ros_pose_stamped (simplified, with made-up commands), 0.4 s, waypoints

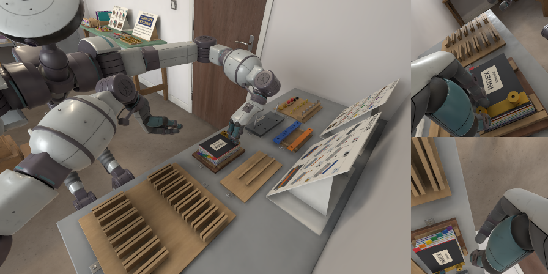R 496 216 144, 59 74 -33, -55 7 -83, 4, tips 21 41 153, 24 76 154, 9 54 93. L 654 411 73, -2 -5 -100, 1 100 -5, 8, tips 24 -39 152, 33 -68 154, 8 -66 154. Base. Camera 948 -195 584, -47 63 -62, 77 64 6
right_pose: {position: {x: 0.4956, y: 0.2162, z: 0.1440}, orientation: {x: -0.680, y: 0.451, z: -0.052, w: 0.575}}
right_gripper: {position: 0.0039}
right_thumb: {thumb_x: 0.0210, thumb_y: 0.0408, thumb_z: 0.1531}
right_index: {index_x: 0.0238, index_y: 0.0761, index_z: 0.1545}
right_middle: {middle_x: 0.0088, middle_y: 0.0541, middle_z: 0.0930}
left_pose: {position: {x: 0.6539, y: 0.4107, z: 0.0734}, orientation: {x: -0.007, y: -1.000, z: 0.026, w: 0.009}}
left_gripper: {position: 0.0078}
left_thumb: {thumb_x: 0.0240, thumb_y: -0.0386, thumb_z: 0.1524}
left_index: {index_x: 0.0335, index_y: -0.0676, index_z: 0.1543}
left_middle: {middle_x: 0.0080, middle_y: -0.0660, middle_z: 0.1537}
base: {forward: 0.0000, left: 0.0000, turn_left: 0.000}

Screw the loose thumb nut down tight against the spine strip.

right_pose: {position: {x: 0.4965, y: 0.2161, z: 0.1431}, orientation: {x: -0.680, y: 0.452, z: -0.051, w: 0.575}}
right_thumb: {thumb_x: 0.0211, thumb_y: 0.0406, thumb_z: 0.1531}
right_index: {index_x: 0.0237, index_y: 0.0762, index_z: 0.1545}
right_middle: {middle_x: 0.0088, middle_y: 0.0541, middle_z: 0.0931}
left_pose: {position: {x: 0.6541, y: 0.4107, z: 0.0722}, orientation: {x: -0.145, y: -0.989, z: 0.023, w: 0.016}}
left_gripper: {position: 0.0000}
left_thumb: {thumb_x: 0.0209, thumb_y: -0.0535, thumb_z: 0.1481}
left_index: {index_x: 0.0317, index_y: -0.0598, index_z: 0.1514}
left_middle: {middle_x: 0.0078, middle_y: -0.0595, middle_z: 0.1508}
